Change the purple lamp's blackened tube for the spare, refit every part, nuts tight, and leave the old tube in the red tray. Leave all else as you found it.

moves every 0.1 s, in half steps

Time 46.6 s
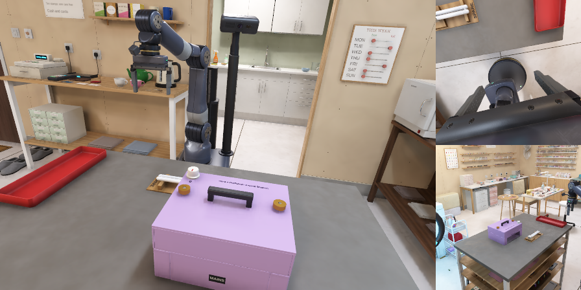C523 R443547472500600499400500506110e477517544

hold
R500498500
R500492500e500492500
R499482502e500482500
R499474502e500472500
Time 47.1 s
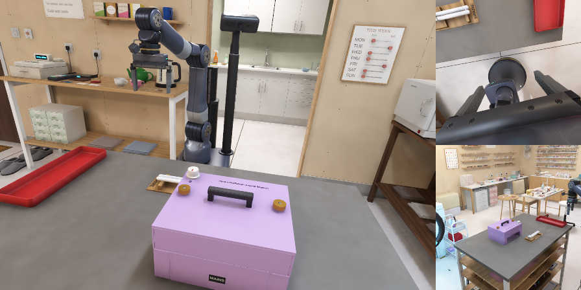C523 R443546472500600500400500506110e477516543

R500466500e500464500
R500460500e500460500
R500452500e499458497
R499448502e497460496
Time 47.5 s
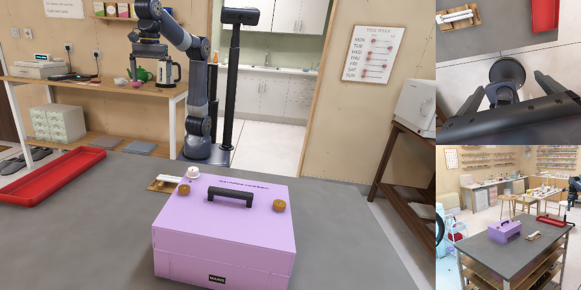C523 R443537472500600500400500506110e477508543

R499454502e499460497
R500456500e500460500
R500458500e500458500
R500458500e500458500
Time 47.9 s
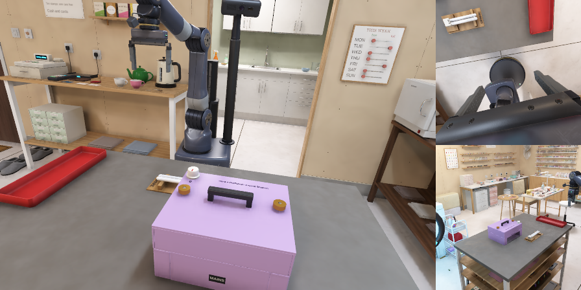C523 R443527472500600499400500506110e477499543

R499458502e500458500
R499460502e500458500
R499462502e500460500
R500462500e500460500
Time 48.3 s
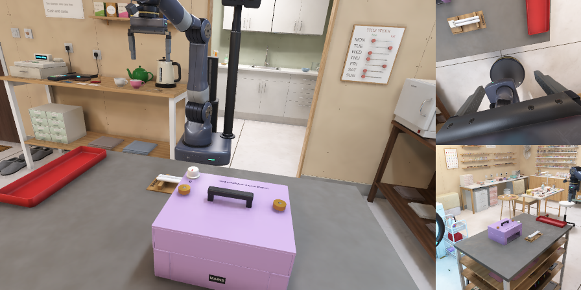C523 R443518472500600500400500506110e477490543

R500458500e500458500
R500458500e500458500
R500456500e500458500
R500458500e500458500
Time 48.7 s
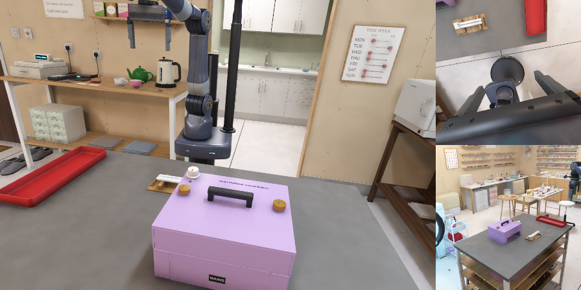C523 R443509472500600499400500506110e477481543

R497458501e500458500
R499456502e500458500
R499456502e500458500
R500460500e500458500
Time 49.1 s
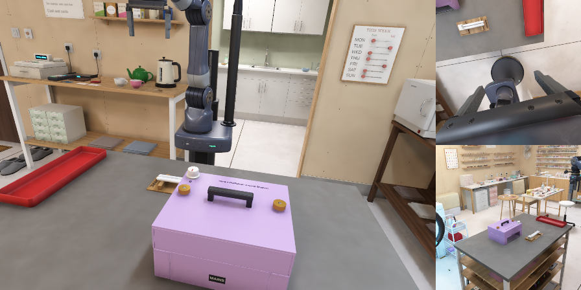C523 R443500472500600499400500506110e477472543

R500460500e500458500
R500460500e500458500
R499458502e500458500
R499456502e500458500
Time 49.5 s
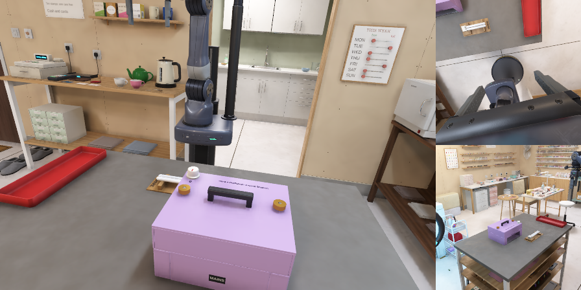C523 R443491472500600500400500506110e477462543

R500458500e500458500
R500458500e500458500
R499460502e500458500
R499460502e500458500
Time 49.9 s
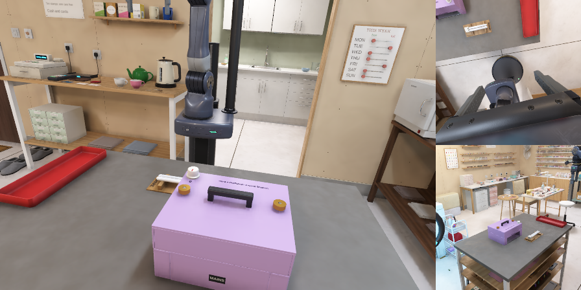C523 R443482472500600500400500506110e477453543

R500462500e501458503
R498472499e501460503
R498480499e501472503
R499488502e500486500
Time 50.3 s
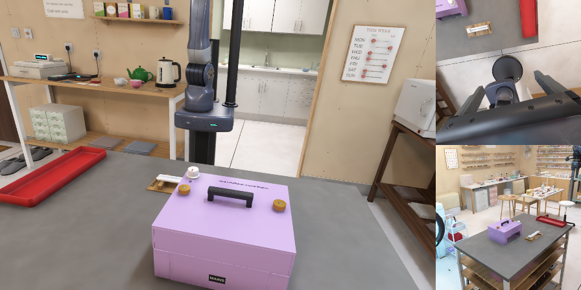C523 R443475472500600499400500506110e477445544

hold
hold
hold
hold
B501502499
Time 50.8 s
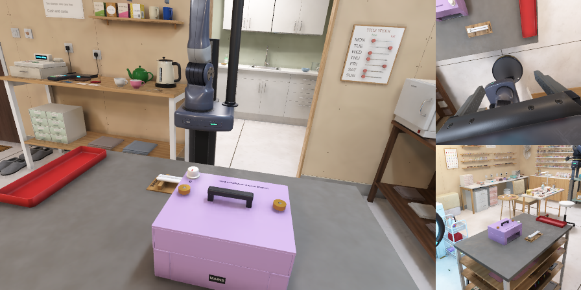C523 R443475472500600500400500506110e477445544

B506509497
B512519494
B519530491
B525539488
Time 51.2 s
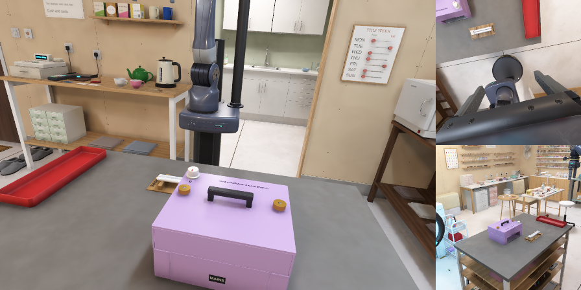C523 R450475467500600499400500508110e483445539

B530546486
B533550484
B534553483
B534553483
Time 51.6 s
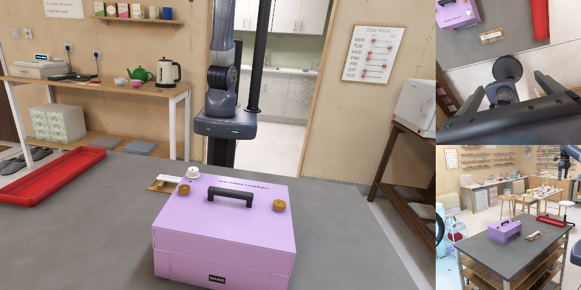C523 R466475452500600500401500513110e503445523

B533551483
B531548484
B527542487
B522534490
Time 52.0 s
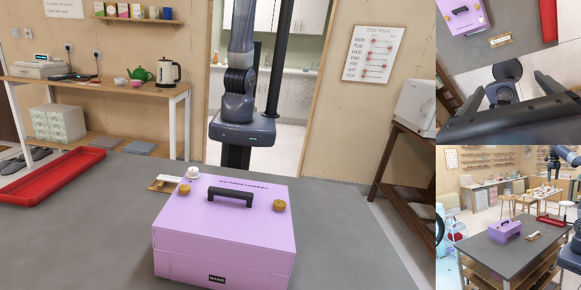C523 R481475438500600500401500517110e520445507

B515524492
B509514495
hold
hold
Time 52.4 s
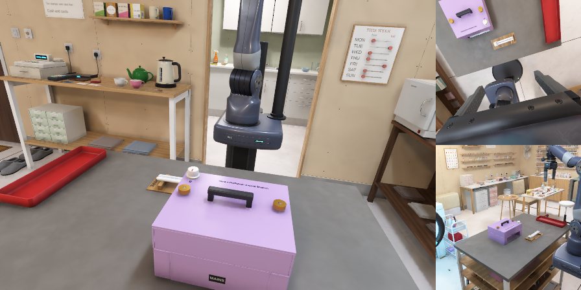C523 R483475435500600500402500518110e526445502

hold
hold
hold
hold
hold
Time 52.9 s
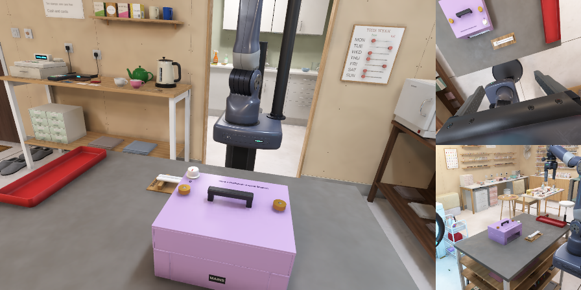C523 R483475435500600500402500518110e526445502

R502522496500498500460
R504546488500494500460
R508566471500484500460
R515578454500474500460
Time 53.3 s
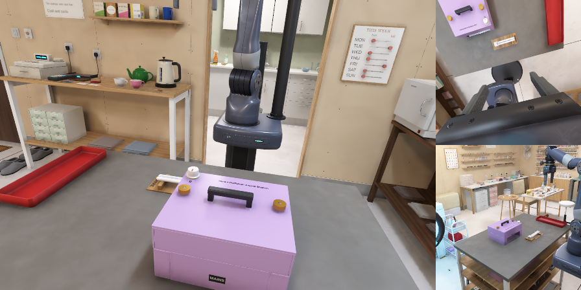C523 R484484432500600500401500512088e526445502

R519582440500468500460
R520578434500464500463
R522572430498464499500
R522566430498464499500
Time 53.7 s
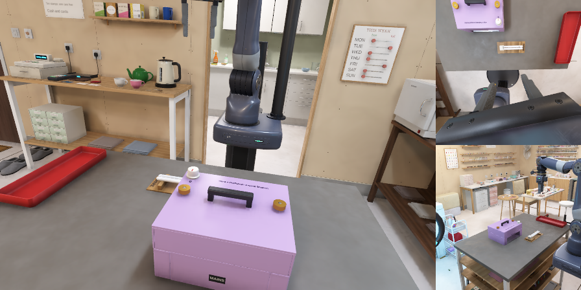C523 R489500418500600500401500487052e523446495

R524562431500462500500
R522558430500462500500
R521556432498464499500
R520554434498464499500
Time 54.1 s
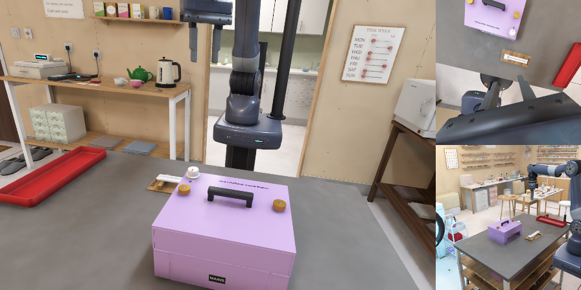C523 R494514403500600500408500460042e521449482

R521552432498462499500
R522550430500462500500
R522550430500464500500
R524550431498464499500
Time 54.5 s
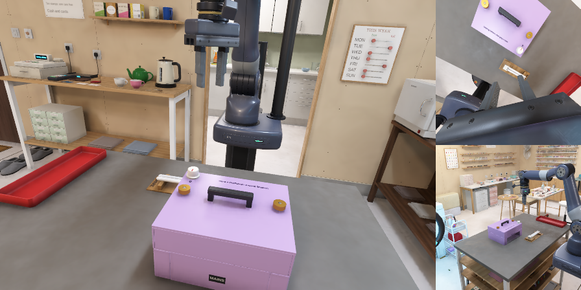C523 R499525388500600501423501436042e519454468

R523548433498462499500
R521546432498462499500
R521546432500464500500
R521546432500464500500
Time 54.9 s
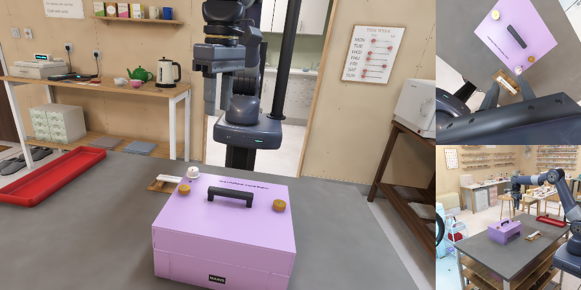C523 R504535372500600501444501417042e519463454

R523544433498464499500
R523542433498462499500
R521540437497464501500
R519538440497468501500
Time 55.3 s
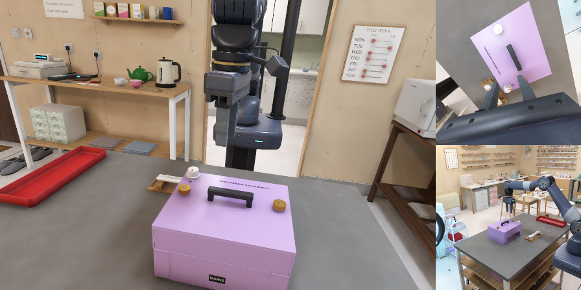C523 R508544359500600501466501406042e519474440

R515528454500474500500
R508518471500482500500
R505508487
hold
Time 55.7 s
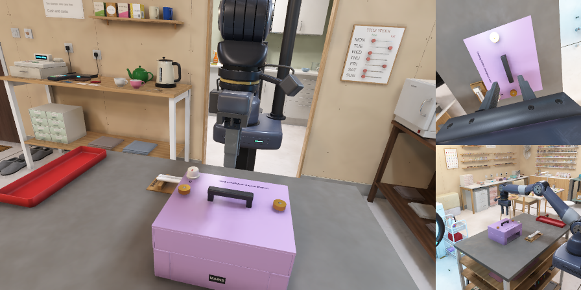C523 R511550350500600501482500402042e520483433

hold
hold
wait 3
R498496504
R497496505
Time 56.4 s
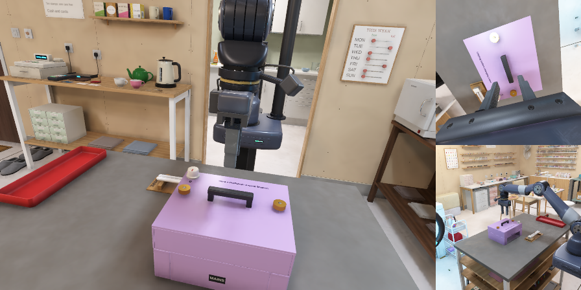C523 R511549350500600500482500402042e520483433

hold
hold
hold
R501516503
R501536503
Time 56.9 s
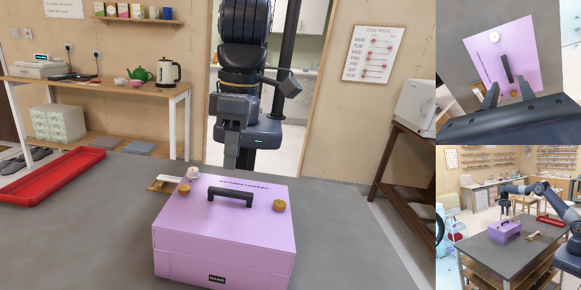C523 R511552350500600500482500402042e520482434

R503554504
R503562504
R503566504
R501562503
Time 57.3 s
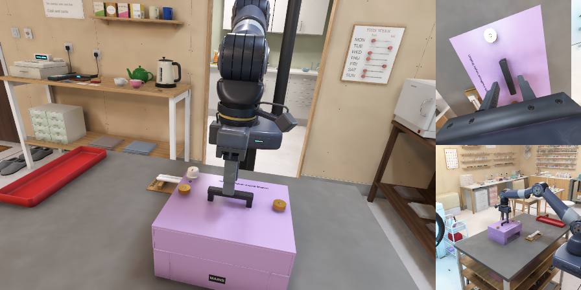C523 R512564350500600500482500402042e520485432

R501546503
R499530502498498499500
R499514502
R498504504500500500500
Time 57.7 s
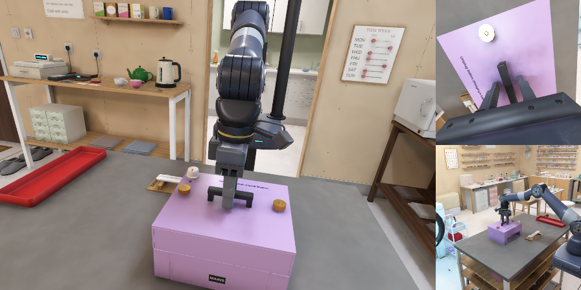C523 R512572350500600500483500402042e520487430

hold
R499498502500500500465
hold
hold
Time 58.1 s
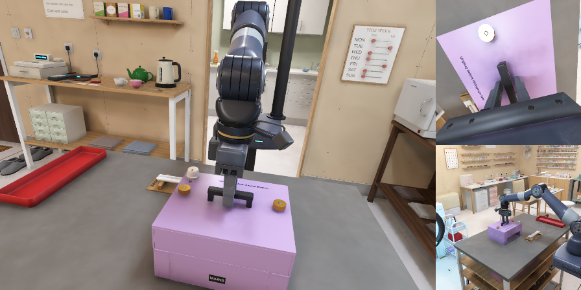C523 R512572350500600500483500402024e520487430

hold
hold
hold
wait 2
R500482504
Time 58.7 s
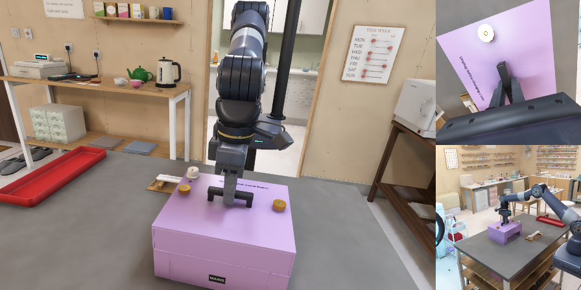C523 R512572350500600500483500402016e520487430

R502466505
R511446519
R521428533
R534420553
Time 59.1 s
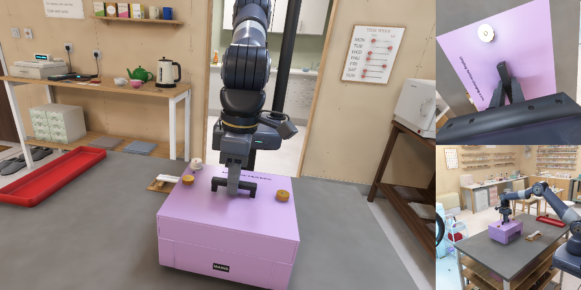C523 R514566354500600501482501402016e521482434

R543438569
R549458576
R549474576
R547478575
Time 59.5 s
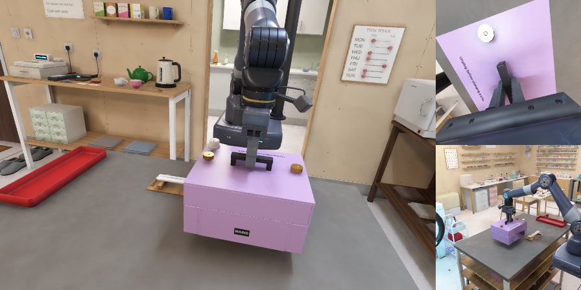C523 R524560370500600501482501402016e526467447

R548482578
R550486579
R549488576
R549494576
